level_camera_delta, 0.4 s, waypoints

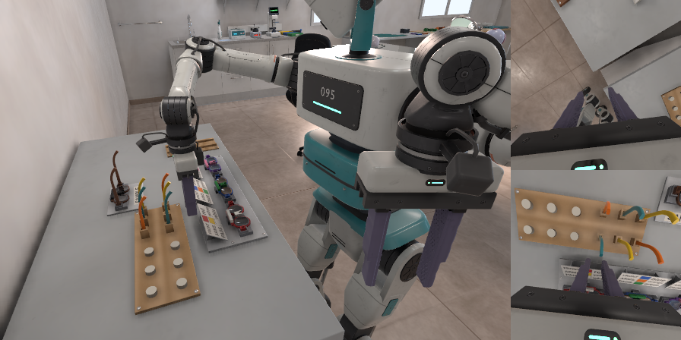R -183 463 652, -2 100 -1, -32 0 95, 27. L 174 314 282, 0 100 0, -100 0 5, 60. Base. Camera 534, -2 48 88, 100 3 0

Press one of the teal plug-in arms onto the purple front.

R483509497499499501500 L500500500 B500500500
